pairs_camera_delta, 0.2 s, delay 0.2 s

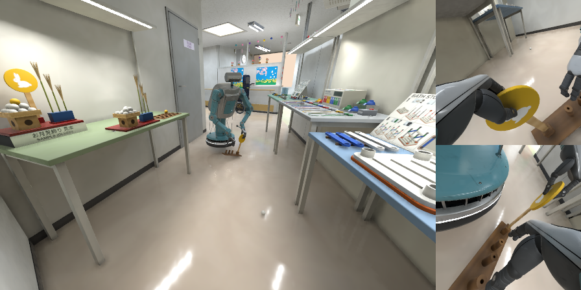R 171 5 2228, -20 95 22, 80 3 61, 96, tips 15 -12 123, 21 105 124, 4 107 125. L 360 -109 2320, -27 96 11, -56 -25 79, 3, tips 14 -38 124, 21 -56 125, 4 -56 125. Base. Camera 1036, -1 -93 -37

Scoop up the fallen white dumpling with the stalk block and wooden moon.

R: position x=+0 y=+0 z=+0 thumb thumb_x=+0 thumb_y=+0 thumb_z=+1 index index_x=+0 index_y=+1 index_z=+0 middle middle_x=+0 middle_y=+0 middle_z=+0 | L: position x=+21 y=+2 z=+17 rotation rx=-2.5 ry=-1.4 rz=+3.8 grip=-3 thumb thumb_x=-1 thumb_y=-19 thumb_z=-7 index index_x=-1 index_y=+11 index_z=-4 middle middle_x=+0 middle_y=+6 middle_z=-2
